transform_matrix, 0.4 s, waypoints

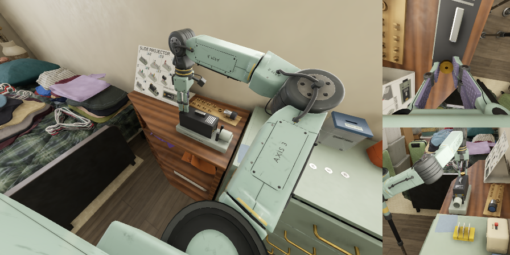R 670 217 968, 0 0 -100, -100 0 0, 27. Camera 231 28 1321, 65 24 -72, 34 -94 0
matrix: 0.002 -1.000 0.001 0.670 -1.000 -0.002 0.004 0.217 -0.004 -0.001 -1.000 0.968; gripper: 0.027

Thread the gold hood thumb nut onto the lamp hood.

gripper: 0.038
